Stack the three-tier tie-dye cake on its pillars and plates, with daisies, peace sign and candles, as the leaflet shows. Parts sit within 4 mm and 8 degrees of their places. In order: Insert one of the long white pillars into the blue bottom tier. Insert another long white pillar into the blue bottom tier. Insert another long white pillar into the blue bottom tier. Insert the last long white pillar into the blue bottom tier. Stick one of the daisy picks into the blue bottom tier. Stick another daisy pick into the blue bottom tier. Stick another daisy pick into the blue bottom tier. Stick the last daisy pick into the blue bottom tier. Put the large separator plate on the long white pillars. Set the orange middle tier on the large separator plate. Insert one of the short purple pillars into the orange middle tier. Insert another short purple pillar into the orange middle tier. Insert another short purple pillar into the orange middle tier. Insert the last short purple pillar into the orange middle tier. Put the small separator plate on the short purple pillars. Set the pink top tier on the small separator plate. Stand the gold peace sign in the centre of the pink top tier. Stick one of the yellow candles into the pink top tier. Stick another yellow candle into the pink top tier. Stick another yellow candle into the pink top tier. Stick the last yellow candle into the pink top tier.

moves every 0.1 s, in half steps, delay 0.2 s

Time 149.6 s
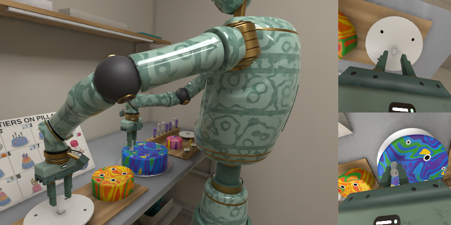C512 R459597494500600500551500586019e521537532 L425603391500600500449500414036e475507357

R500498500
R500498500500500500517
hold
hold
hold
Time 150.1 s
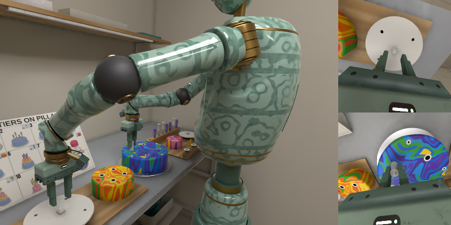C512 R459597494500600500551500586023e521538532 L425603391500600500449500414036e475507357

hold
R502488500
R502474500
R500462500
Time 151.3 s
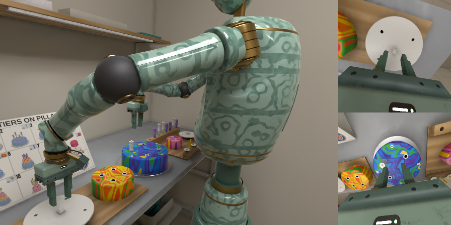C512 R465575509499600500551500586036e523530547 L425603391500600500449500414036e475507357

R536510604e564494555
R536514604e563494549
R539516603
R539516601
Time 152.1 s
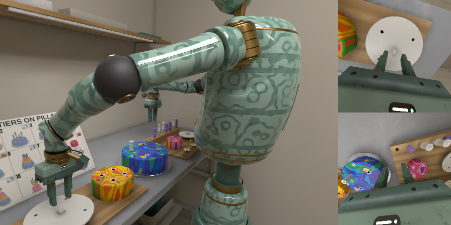C512 R481579553500600500551501586036e550526570 L425603391500600500449500414036e475507357

R532520589e536494512
R526516567
R517514543
R508506520
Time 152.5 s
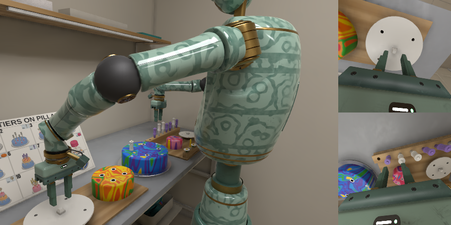C512 R488583573500600499551501586036e560523574 L425603391500600500449500414036e475507357

R503502505
hold
hold
R500510498
R500524498
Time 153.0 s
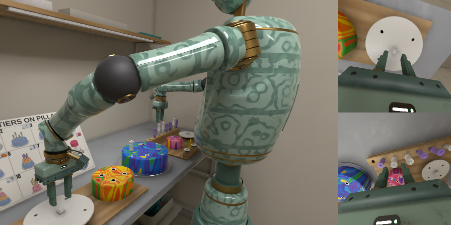C512 R490585577499600500551501586036e562523575 L425603391500600500449500414036e475507357

R500536498
R500542498
R500536500
R500526500
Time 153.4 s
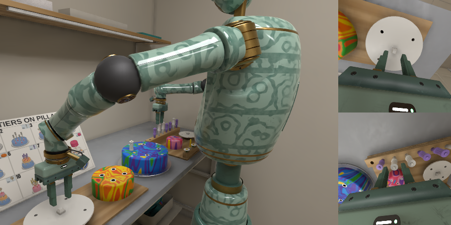C512 R490590577500600500551501586036e561525574 L425603391500600500449500414036e475507357

R500512498
hold
hold
hold
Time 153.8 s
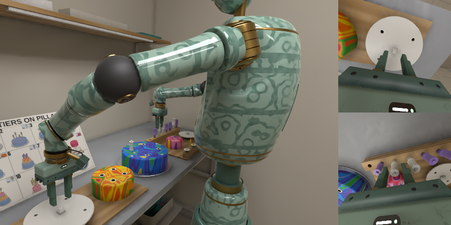C512 R490596577500600500551501586036e561528572 L425603391500600500449500414036e475507357

hold
R500500500500500498464
hold
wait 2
R502486500
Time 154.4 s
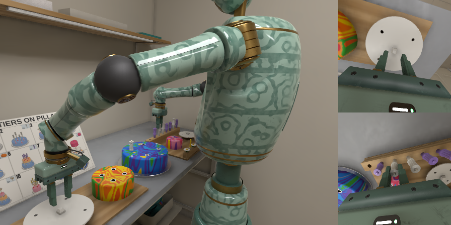C512 R490596577500600500551500586019e560528572 L425603391500600500449500414036e475507357

R502462500
R500440500
R500422500
R499410494
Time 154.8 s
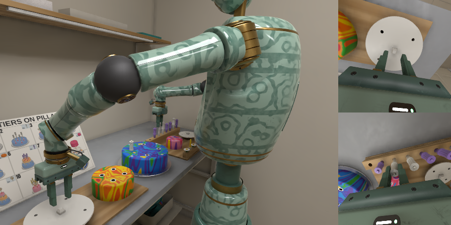C512 R490592577500600500551500586019e561526573 L425603391500600500449500414036e475507357

R498404483
R496410460
R494424433
R493444412
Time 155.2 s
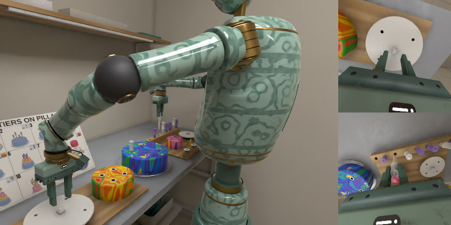C512 R489574575500600500551500586019e562518578 L425603391500600500449500414036e475507357

R491464402498500500500
R491482394e458512485
R491496394e454522478
R489508391e449526470
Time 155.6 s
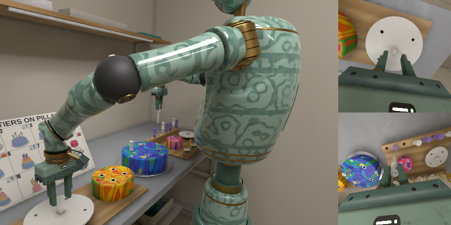C512 R488561558500600501551500586019e556514578 L425603391500600500449500414036e475507357

R489514393e448526466
R490518395e447526462
R491520394498502502500e446528457
R492520396e447528452
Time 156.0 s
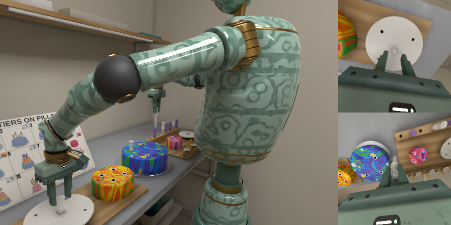C512 R485563535500600500551499586019e545520572 L425603391500600500449500414036e475507357

R492520396e447526445
R492522396e448526439
R492524396e451526434
R491522400e456524431
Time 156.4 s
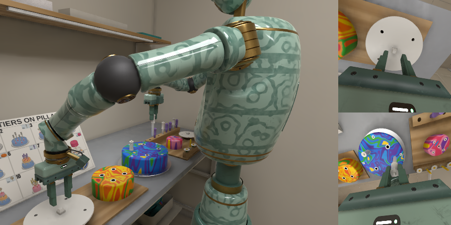C512 R483567512500600500552500585019e533525561 L425603391500600500449500414036e475507357

R492522406e462524430
R493522421e473522439
R496518444
R499512469
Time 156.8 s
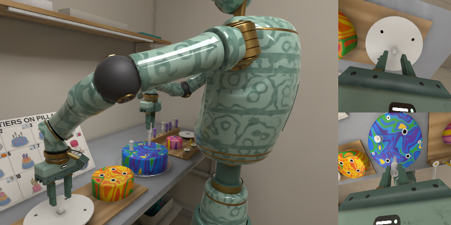C512 R481573490500600500552500585019e523531546 L425603391500600500449500414036e475507357

R500506490
hold
hold
hold
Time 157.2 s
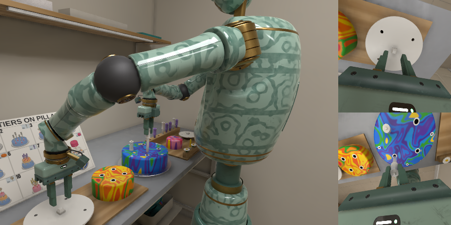C512 R480576482500600500552500585019e521533540 L425603391500600500449500414036e475507357

R500508500
R500520500
R502524498
R502524500
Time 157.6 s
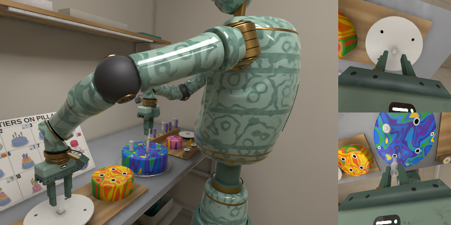C512 R480577482500600500552500585019e521533540 L425603391500600500449500414036e475507357

R500534500
R500548500e522528484
R500556500
R502558500
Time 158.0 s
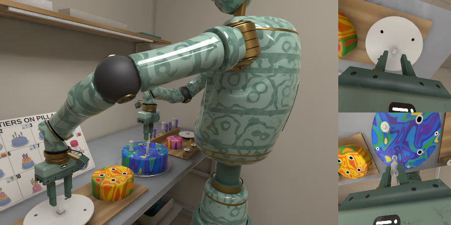C512 R480583482500600500552500585019e524537538 L425603391500600500449500414036e475507357

R502546498
R500530498
R502514500
R502504500
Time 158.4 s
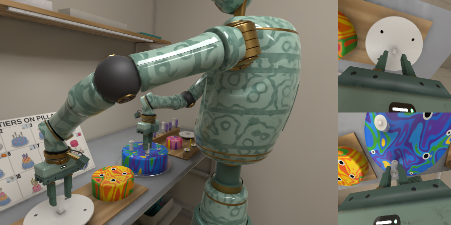C512 R480595482500600500552500585019e528542535 L425603391500600500449500414036e475507357

hold
hold
R500498500500500500517
hold
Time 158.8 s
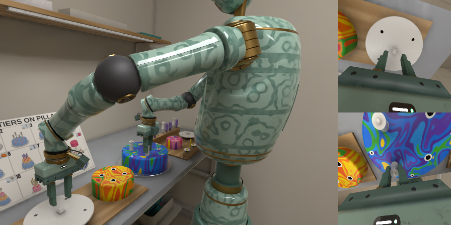C512 R480597482500600500552500585019e529543535 L425603391500600500449500414036e475507357

hold
R502500500
R502498500
R500488500
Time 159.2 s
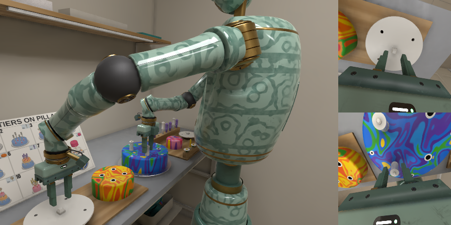C512 R480597482500600500552500585036e529543535 L425603391500600500449500414036e475507357

R500474500
R500462500
R502454502
R503442513
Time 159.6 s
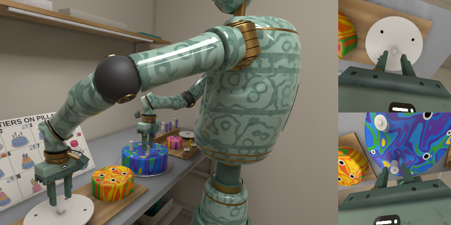C512 R480593482500600500552500585036e528542535 L425603391500600500449500414036e475507357

R506432530
R508436557
R511448580e518468567
R514462595e534474571
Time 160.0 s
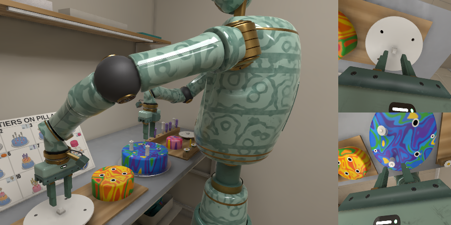C512 R481580486499600500552501586036e525536541 L425603391500600500449500414036e475507357

R516476602e546476570
R516492604e556480563
R516500604e559484556
R516506604e563488551
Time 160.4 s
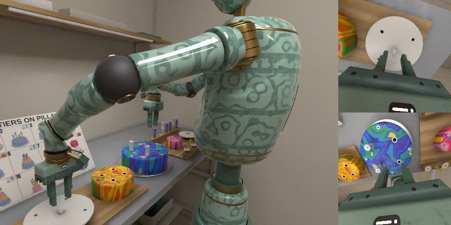C512 R484573507499600499552501586036e532530556 L425603391500600500449500414036e475507357

R516510604e562486542
R516514604e559484538
R516514602e556484533
R516516604502500498500e553484528
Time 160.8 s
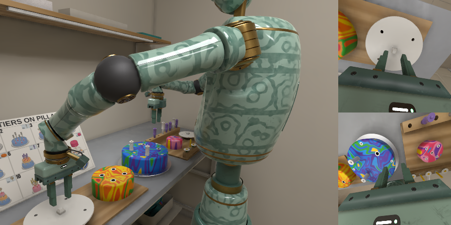C512 R487574529500600499552501586036e546527567 L425603391500600500449500414036e475507357

R514514603
R514516603
R516516602
R516516602
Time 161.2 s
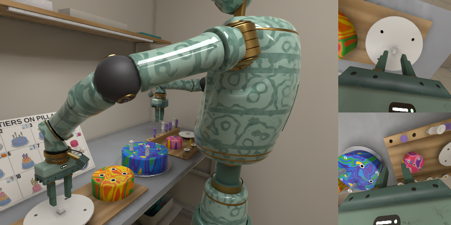C512 R490578552500600500552500586036e558523574 L425603391500600500449500414036e475507357

R515518600502498500500
R516518596
R515518589
R512516568
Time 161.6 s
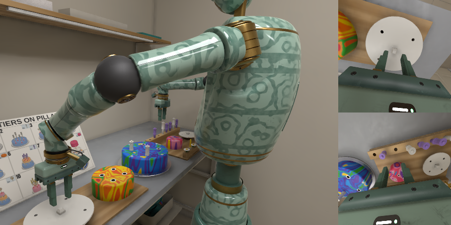C512 R494582574500600500551500586036e565519577 L425603391500600500449500414036e475507357

R507512543
R502506519
hold
hold
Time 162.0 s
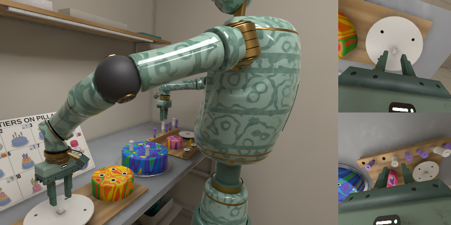C512 R496585587500600500551500586036e567518578 L425603391500600500449500414036e475507357

hold
R500510498
R500524498
R500536498
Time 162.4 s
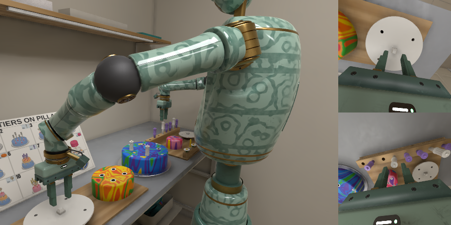C512 R496585587500600500551500586036e567518578 L425603391500600500449500414036e475507357

R500542500e495526485
R500536498e495524487
R500524498
R500512500
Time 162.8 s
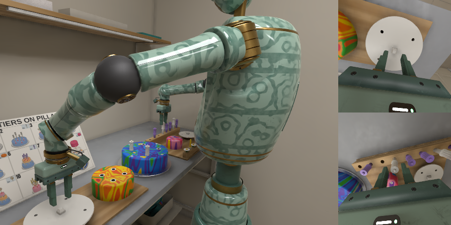C512 R496593587500600500551500586036e565523576 L425603391500600500449500414036e475507357

R502504500
hold
hold
R500498500
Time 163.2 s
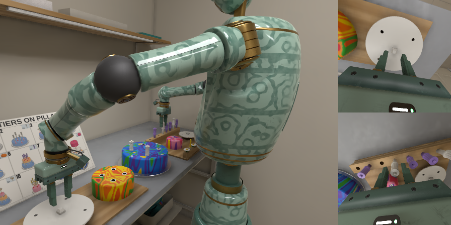C512 R496596587500600500551500586036e565524575 L425603391500600500449500414036e475507357

hold
R500498500
R500498500
hold
R500498500
hold
hold
R500500500500500500464
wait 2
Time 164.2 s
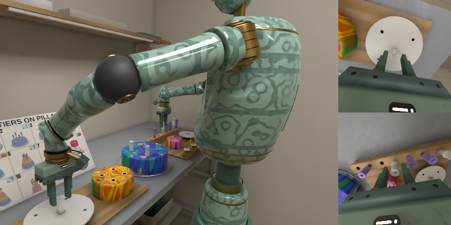C512 R496595587500600500551500586035e565524575 L425603391500600500449500414036e475507357

hold
R502486498
R502462498
R500438500
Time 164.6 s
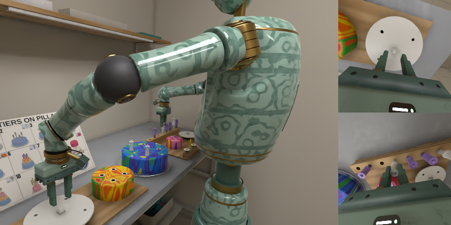C512 R496595587500600500551500586019e565524575 L425603391500600500449500414036e475507357

R500422500
R497412493
R493406478
R486414454
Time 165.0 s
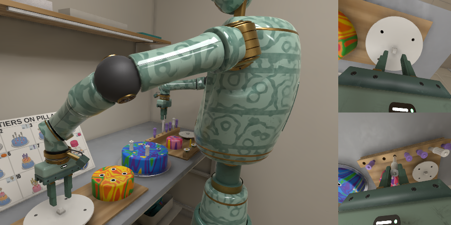C512 R496581587500600501551500586019e567519578 L425603391500600500449500414036e475507357

R477432427
R471456408
R467476399498500500500
R465490396
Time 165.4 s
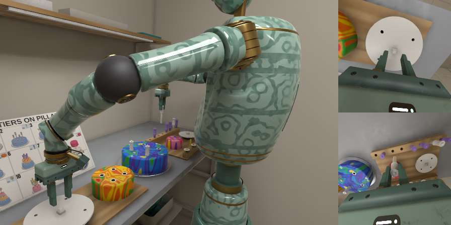C512 R492565575500600501551499586019e565512581 L425603391500600500449500414036e475507357

R466500394e442530473
R465508396
R465514396
R467520397
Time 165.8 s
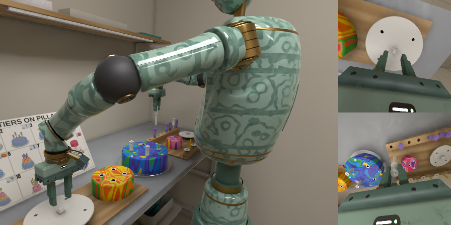C512 R484564552500600500551500586019e553516577 L425603391500600500449500414036e475507357

R469526399
R470530405e448536446
R471532410e454538441
R476530423
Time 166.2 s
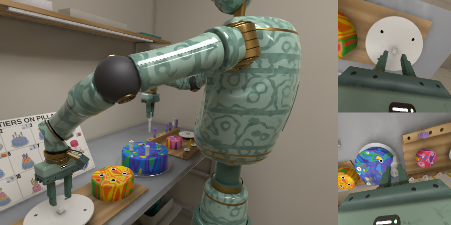C512 R477569530501600500551499586019e539522567 L425603391500600500449500414036e475507357

R483526447
R492516472
R498506489
hold
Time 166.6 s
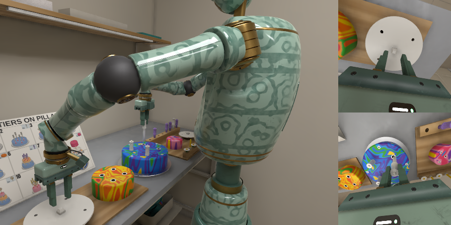C512 R472575516501600500551499586019e531529556 L425603391500600500449500414036e475507357

hold
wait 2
R502500502
hold
R502500500
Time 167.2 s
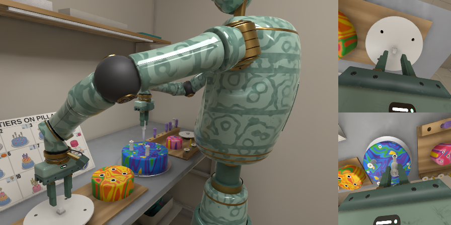C512 R471576515500600500551500586019e530529555 L425603391500600500449500414036e475507357

hold
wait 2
R502510498
R504520499
R504522499
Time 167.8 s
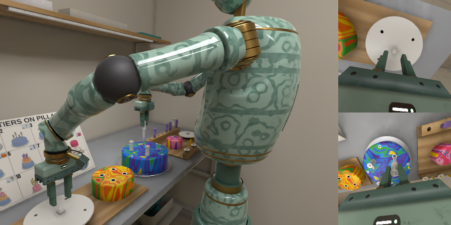C512 R472576515500600500551500586019e530529555 L425603391500600500449500414036e475507357

R500522498
R500536498
R502550500
R502556500500500502500
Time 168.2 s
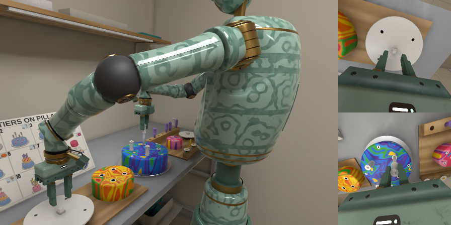C512 R472582515500600500551500586019e532532554 L425603391500600500449500414036e475507357

R502556500
R502546498
R502530498
R500514500
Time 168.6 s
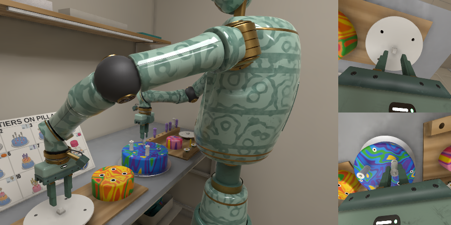C512 R472594515500600500551500586019e535537551 L425603391500600500449500414036e475507357

R502504500e501508494
hold
hold
R500500500500500500517
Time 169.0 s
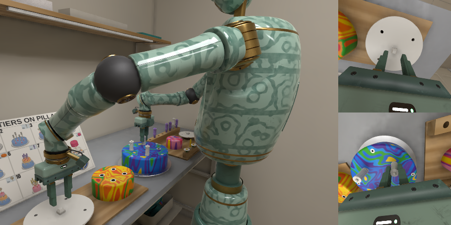C512 R472597515500600500551500586019e535539550 L425603391500600500449500414036e475507357

hold
hold
hold
R502496500
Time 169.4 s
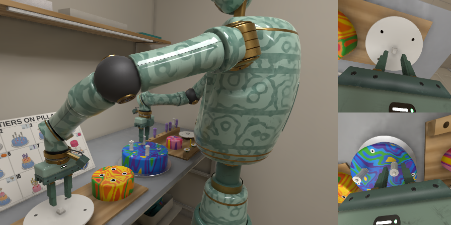C512 R472597515500600500551500586036e535539549 L425603391500600500449500414036e475507357

R502486500
R500474500
R500464500
R502454502
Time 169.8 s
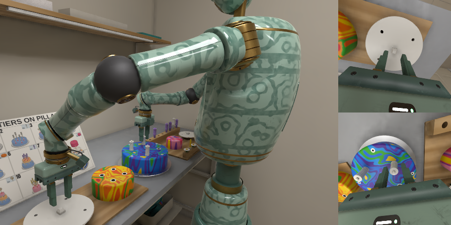C512 R472595515500600500551500586036e535539550 L425603391500600500449500414036e475507357

R505440513
R512428529
R523432554
R532444579
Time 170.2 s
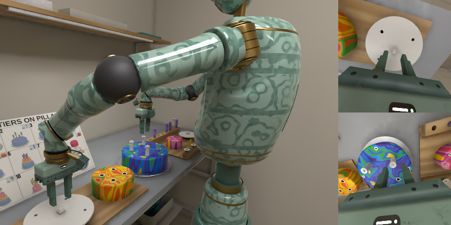C512 R473583517499600500551500586036e534535554 L425603391500600500449500414036e475507357

R539462593
R540476599e560470552
R541488601e566476543
R541496601500500498500e567476539
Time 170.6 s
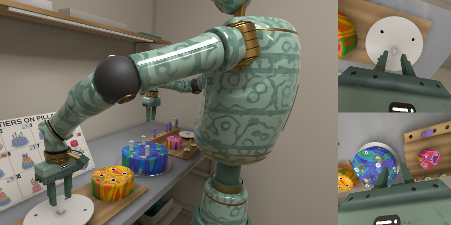C512 R480572534499600500551501586036e542526566 L425603391500600500449500414036e475507357

R543506602e564476535
R543512602e563476528
R541514601
R542516599
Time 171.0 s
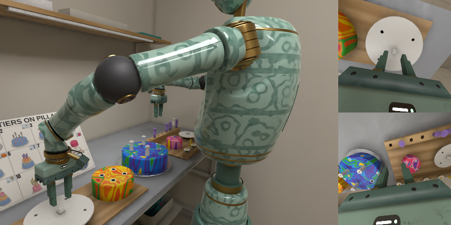C512 R489572556500600500551501586036e557521575 L425603391500600500449500414036e475507357

R542516599
R539516601
R541518601
R542518599502500498500
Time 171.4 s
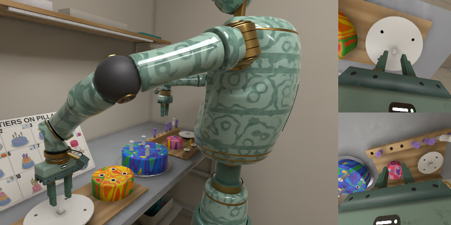C512 R498576578500600499551501586036e569515580 L425603391500600500449500414036e475507357

R542518599
R540520597
R539520593
R536520586
